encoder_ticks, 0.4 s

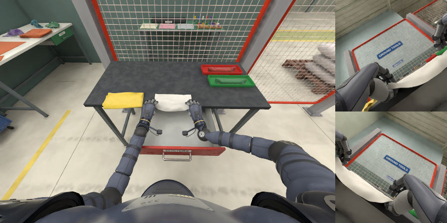R joints 42 39 -88 88 -75 -56 133, 614 -130 872, 86 22 -46, 45 12 89, 18, tips 15 27 124, 21 60 125, 4 60 125, -12 61 122, -28 66 109. L joints 4 0 -13 84 -9 13 10, 623 77 871, 86 -23 -45, -44 12 -89, 15, tips 15 -31 125, 21 -60 125, 4 -60 125, -12 -57 122, -27 -65 109. Torso joints 726. Base. Head 0 52. Camera 125 0 1431, 62 0 -79, 0 -100 0
2523,2495,1047,3044,1193,1409,3565,18,15,27,124,21,60,125,4,60,125,-12,61,122,-28,66,109,2095,2047,1898,3000,1942,2192,2164,15,15,-31,125,21,-60,125,4,-60,125,-12,-57,122,-27,-65,109,726,0,0,2048,2048,2639

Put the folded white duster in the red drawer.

2517,2493,1045,3040,1186,1404,3570,4,15,35,124,21,53,125,4,52,125,-12,53,122,-28,56,109,2088,2048,1899,2999,1942,2200,2163,0,15,-39,125,21,-51,126,4,-52,125,-12,-49,122,-27,-57,109,726,0,0,2048,2048,2639
